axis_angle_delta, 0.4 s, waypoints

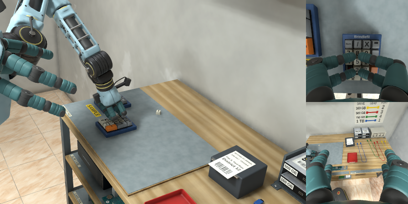R 430 -33 464, 48 74 -48, 84 -55 -1, 112, tips 19 -66 131, 19 66 131, -19 66 131, -19 -66 131. L 178 502 46, 12 24 -96, 88 -47 -1, 3, tips 19 9 109, 19 -10 109, -19 -9 109, -19 10 109. Base. Camera 805 -400 705, -41 78 -48, 87 49 5

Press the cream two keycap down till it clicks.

right position: 0.0 -0.1 0.0
left position: 0.1 0.1 -1.3; rotation: 0.91 -0.40 -0.05 0.5; gripper: 0.0; thumb: 0.0 -0.5 -0.1; index: 0.0 0.5 -0.1; middle: 0.0 0.5 -0.1; ring: 0.0 -0.5 -0.1
base: 0.0 0.0 -0.1
